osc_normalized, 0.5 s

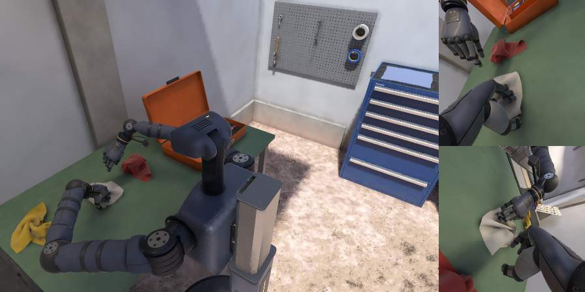R 694 -70 897, 41 11 -91, -25 97 0, 25, tips 15 19 125, 15 75 125, 6 43 74, -10 40 66, -22 39 60. L 606 77 816, 0 0 -100, -42 91 0, 36, tips 15 -21 124, 24 -72 125, 6 -73 125, -10 -40 66, -21 -39 59. Base. Camera -342 559 1803, 45 -68 -58, -83 -55 1

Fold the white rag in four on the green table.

[0.000, 0.000, 0.000, 0.000, 0.000, 0.000, 0.50, 0.000, 0.000, 0.000, 0.000, 0.000, 0.000, 0.000, 0.000, 0.000, 0.000, 0.000, 0.000, 0.000, 0.000, 0.000, 0.001, 0.001, -0.004, 0.000, 0.000, 0.000, 0.45, 0.000, -0.050, -0.006, 0.000, 0.032, -0.006, 0.000, 0.030, -0.006, 0.000, 0.000, -0.014, 0.000, 0.000, 0.000, 0.000, 0.000, 0.000]
